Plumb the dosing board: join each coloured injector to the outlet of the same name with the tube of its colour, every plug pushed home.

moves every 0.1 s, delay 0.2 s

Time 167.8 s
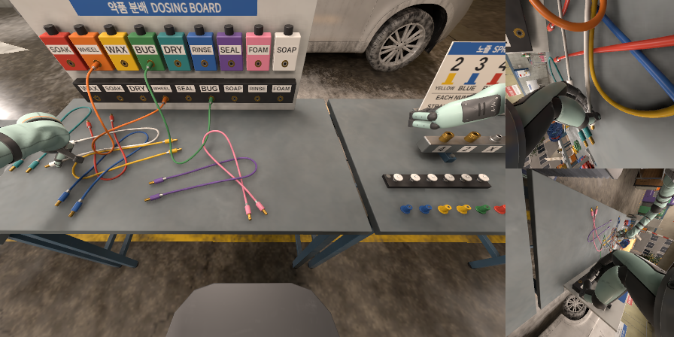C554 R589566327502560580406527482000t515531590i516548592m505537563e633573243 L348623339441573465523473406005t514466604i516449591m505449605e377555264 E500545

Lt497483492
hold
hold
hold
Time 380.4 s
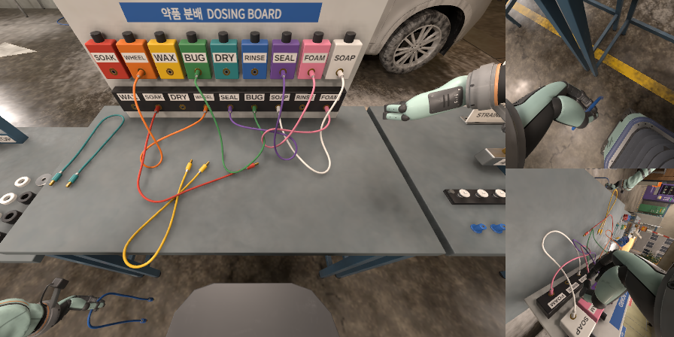C554 R579566332502559580405527482000t515532590i516548592m505537562e632527239 L394669247568573498571433476000t513461602i518455601m504466591e377571187 E500545

hold
hold
hold
hold
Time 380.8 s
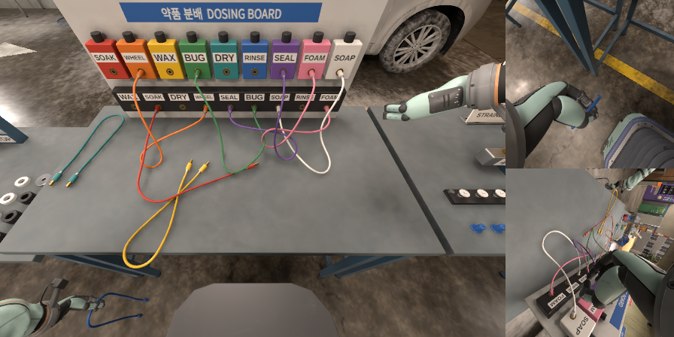C554 R579566332502559580405527482000t515532590i516548592m505537562e632527239 L394669247568573498571433476000t513461602i518455601m504466591e377571187 E500545

hold
hold
hold
hold
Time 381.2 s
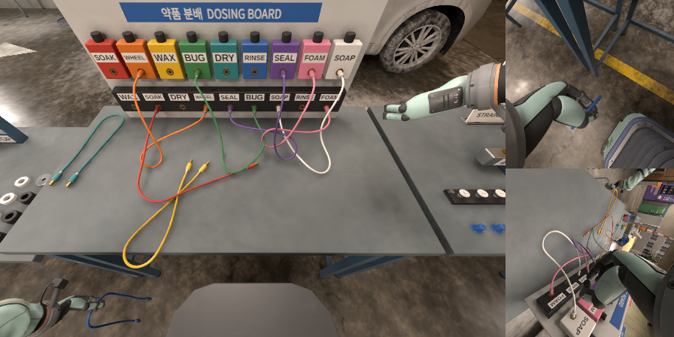C554 R579566332502560580405527482000t515532590i516548592m505537562e632527239 L394669247568573498571433476000t513461602i518455601m504466591e377571187 E500545

hold
hold
hold
hold
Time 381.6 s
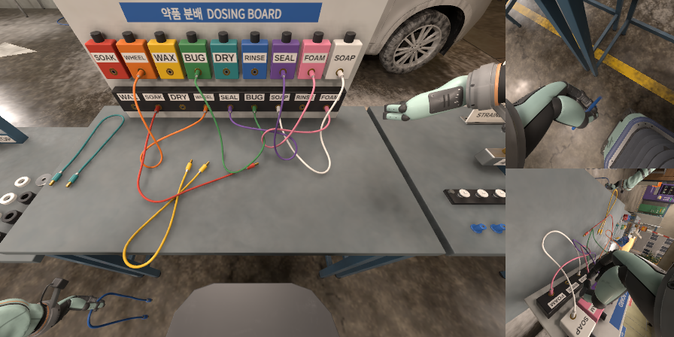C554 R579566332502559580405527482000t515532590i516548592m505537562e632527239 L394669247568573498571433476000t513461602i518455601m504466591e377571187 E500545

hold
hold
hold
hold
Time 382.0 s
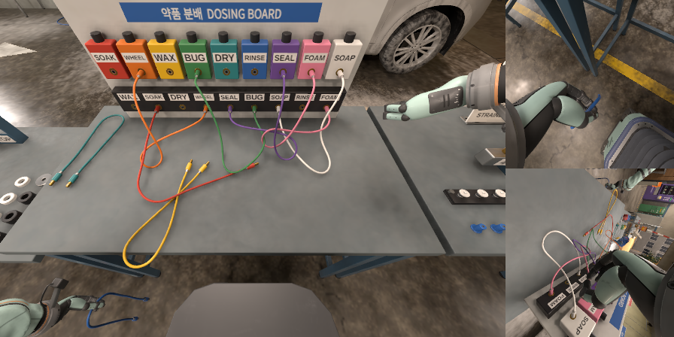C554 R579566332502559580405527482000t515532590i516548592m505537562e632527239 L394669247568573498571433476000t513461602i518455601m504466591e377571187 E500545

hold
hold
hold
hold
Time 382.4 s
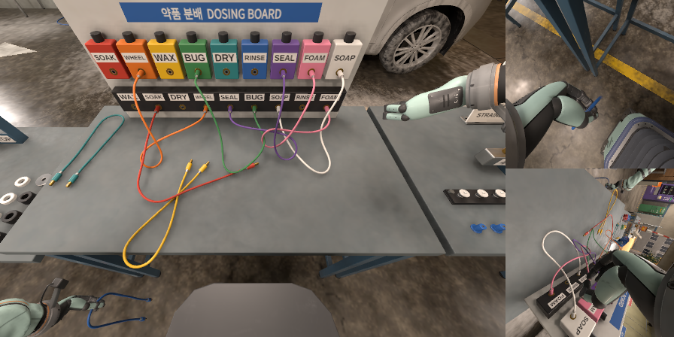C554 R579566332502559580405527482000t515532590i516548592m505537562e632527239 L394669247568573498571433476000t513461602i518455601m504466591e377571187 E500545

hold
hold
hold
hold
